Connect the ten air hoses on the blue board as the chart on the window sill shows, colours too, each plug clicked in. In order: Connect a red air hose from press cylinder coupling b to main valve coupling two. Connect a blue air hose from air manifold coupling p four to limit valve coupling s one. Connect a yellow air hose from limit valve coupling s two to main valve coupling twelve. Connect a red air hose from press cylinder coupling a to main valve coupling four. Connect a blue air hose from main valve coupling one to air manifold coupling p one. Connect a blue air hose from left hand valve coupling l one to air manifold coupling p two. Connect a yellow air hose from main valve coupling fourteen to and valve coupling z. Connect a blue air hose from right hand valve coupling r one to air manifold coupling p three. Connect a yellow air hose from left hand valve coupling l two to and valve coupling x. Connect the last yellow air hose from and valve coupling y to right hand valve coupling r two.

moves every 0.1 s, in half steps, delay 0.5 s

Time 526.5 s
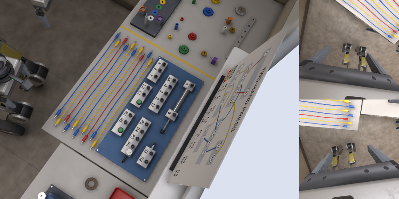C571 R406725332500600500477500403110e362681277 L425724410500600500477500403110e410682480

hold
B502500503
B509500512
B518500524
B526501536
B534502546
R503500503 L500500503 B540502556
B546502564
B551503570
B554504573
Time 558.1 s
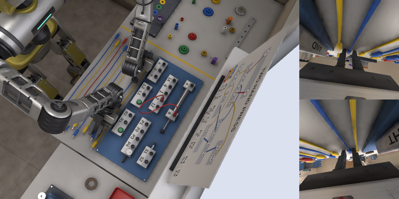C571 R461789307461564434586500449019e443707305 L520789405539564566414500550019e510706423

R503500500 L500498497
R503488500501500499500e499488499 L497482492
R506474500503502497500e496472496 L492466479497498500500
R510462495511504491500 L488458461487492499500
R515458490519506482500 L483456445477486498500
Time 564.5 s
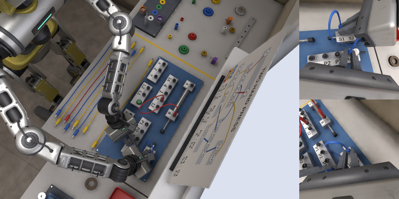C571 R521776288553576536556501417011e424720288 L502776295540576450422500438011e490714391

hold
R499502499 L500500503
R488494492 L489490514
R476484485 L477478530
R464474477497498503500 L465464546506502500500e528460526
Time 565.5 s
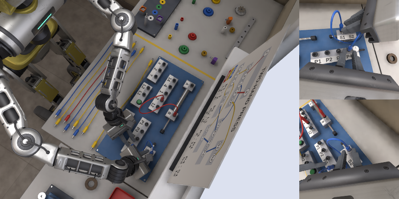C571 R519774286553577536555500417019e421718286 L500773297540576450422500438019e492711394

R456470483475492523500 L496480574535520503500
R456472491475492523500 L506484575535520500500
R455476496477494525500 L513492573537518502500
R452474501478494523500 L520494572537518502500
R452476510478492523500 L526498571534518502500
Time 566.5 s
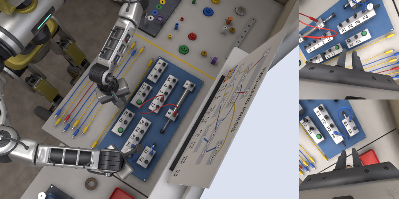C571 R494757277518598506566492425019e413697282 L491758334530595488408525471019e501692407

R456512532477494525500 L533514567535516500500e506500514
R457520531477494525500 L533514567534516502500
R461528529477494525500 L533516567534518502500
R465534528477494522500 L532520568535518500500
R468542525477492522500 L533522567535518500500
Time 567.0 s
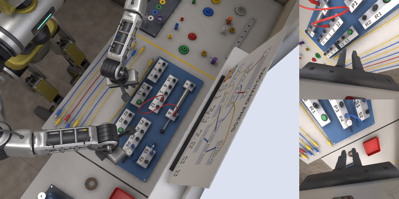C571 R481753283497599484573491432019e412689283 L499760354529595514405530496019e504690413

R471546522477492525500 L533524564534518502500
R475548521477494525500 L533528564534518502500e504510504
R478550518478494523500 L532532566535518500500
R482554513478494523500 L530538561534518499500
R486556512478494520500e552538541 L527544553531518499500
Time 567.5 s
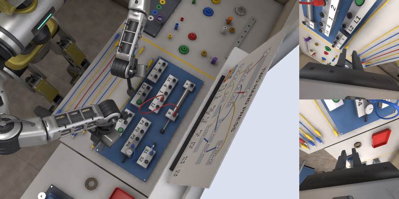C571 R470759291478590462578493438019e418688287 L509764372533586538406526522019e506692417

R492548509483494515500 L519546538521512501500
R496536504492498509500 L511540524513506501500
R499520501 L505524510
R499508501
L500502500
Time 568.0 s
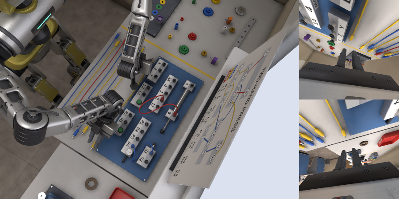C571 R463773296463572442583498444019e432695295 L517772390541571558412514544019e507696419

hold
L500500500
hold
hold
R500508500495498490500 L500510497497492492500
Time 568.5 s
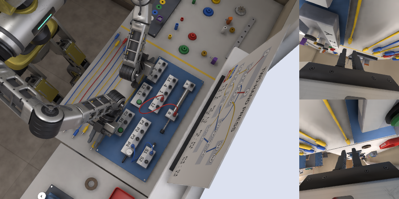C571 R462781297459564435584500446019e438701300 L520781396544564563414508551019e508702418

R501516499488496481500 L498520496494484486500
R501520499485498478500 L500520497495488490500
R500518500487498479500 L501514499e497506492
R500512500493498487500 L503518500499500499500e497506492
R500508500 L503522497
R500508500 L503518497
R500508500 L501510499
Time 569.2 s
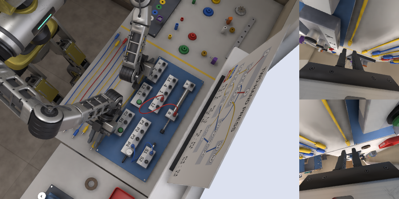C571 R462783297464564432585492448019e438701300 L520783395543563564412514546019e507704417

R499506499
R497502500
R496500502
R497500503
R497500503
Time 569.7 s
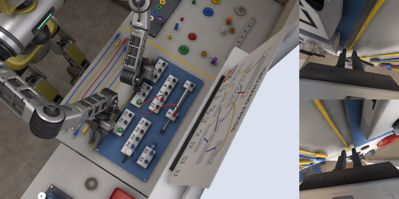C571 R462786297471563428584481449019e439703300 L521788395543563564412516544019e507707415

R497500503
hold
hold
R501504499506500508500
R501508499510500518500
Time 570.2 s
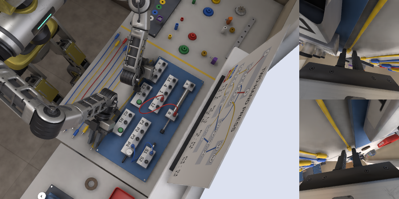C571 R462787297471563428584481449019e439704300 L521788395543563564412516544019e507707415

R501512499513500524500
R500514500515500522500
R501506499509500514500
hold
hold
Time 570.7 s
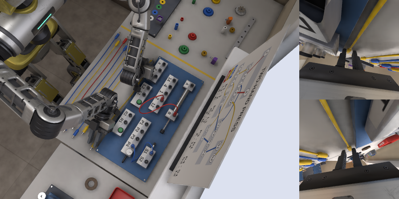C571 R461787298471563428584481449019e439704300 L521788395543563564412516544019e507707415

R501502499501500499482 L500500500500500500481
hold
R500502500
hold
R500498500 L500496500
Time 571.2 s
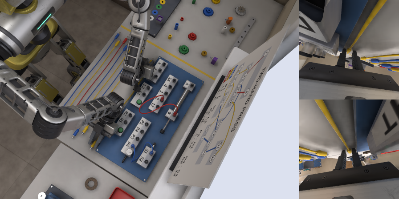C571 R462789297460564435585501448019e439706301 L521788395543563564412516544019e507707415

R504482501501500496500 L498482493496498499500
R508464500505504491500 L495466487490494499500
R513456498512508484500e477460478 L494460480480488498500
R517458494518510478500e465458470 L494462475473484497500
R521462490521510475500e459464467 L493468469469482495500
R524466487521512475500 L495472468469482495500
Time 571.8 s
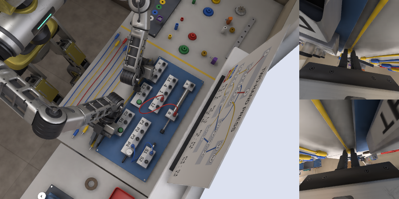C571 R462789297460565435585501448011e439706301 L521788395543563564412516544011e507707415

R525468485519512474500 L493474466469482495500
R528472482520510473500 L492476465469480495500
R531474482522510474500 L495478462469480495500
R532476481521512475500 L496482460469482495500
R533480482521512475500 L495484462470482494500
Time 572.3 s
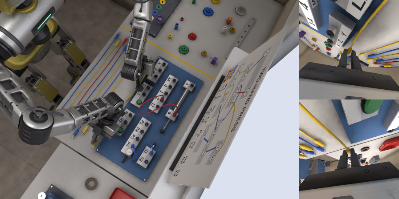C571 R466778296467578446581494442011e432697294 L519778389539574555408526529012e508700420

R533482482519512474500 L495484462470482494500
R533484482519510474500 L496486460469482495500e500488508
R535486481522510474500 L499488460469482495500
R536488482522512474500 L499488460467482494500
R536490482521512475500e477508489 L497490459467482494500
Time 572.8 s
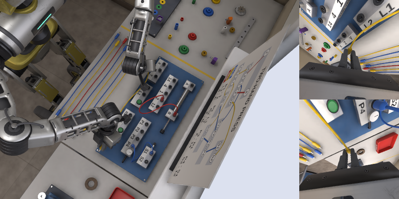C571 R473771292483592466572488432011e420693286 L518772379534586538406535503011e509696424

R538490483519510474500e481508491 L500490459469482495500
R539492485519510474500 L502492458469482495500
R538496486521512475500 L503494459469484495500
R538498486522512474500 L505494460469484495500
R539498488520512473500 L507494460467482494500
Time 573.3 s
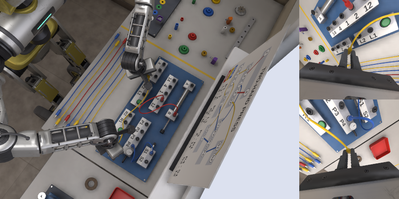C571 R483766287504599486561486422011e412695282 L517768368534593517410537476011e509694427

R539500490519510474500 L509496459467482494500
R539502490519510474500 L512498459469482495500
R539504490522512474500 L514500461469482495500
R539506493522512474500 L516502463469482495500
R541508495519510474500 L519506466469482495500
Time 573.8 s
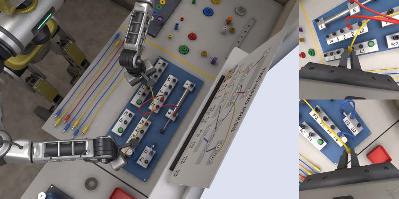C571 R493764282527596503549489413011e407700279 L517766357537593495418530452011e510695428

R540510496515510478500 L522508465467482494500e501516499
R538512498511508486500 L525510468470482494500
R538516500507504493500 L526514470477486495500
R535520503e536510515 L526520475483492498500
R521514504 L517514485490496499500
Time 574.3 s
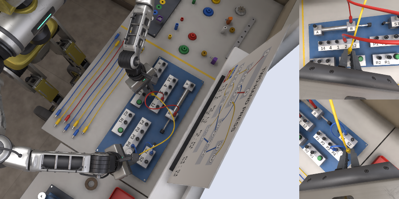C571 R504765280550585516537496407011e406708278 L520765346544587476429516431011e511699428

R507504501
hold
hold
L500500500
hold
